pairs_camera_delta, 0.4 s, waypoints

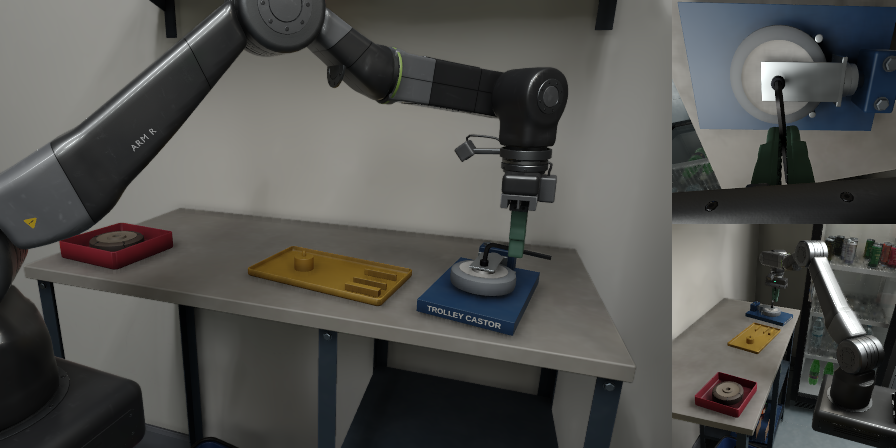R 275 37 723, 1 96 27, 42 -25 87, 5. Base. Camera 324, 2 -96 -27

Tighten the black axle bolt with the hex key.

position x=-8 y=+19 z=-5 rotation rx=+0.0 ry=+14.3 rz=+4.8 grip=-5 | base forward=+0 left=+0 turn_left=+0.0
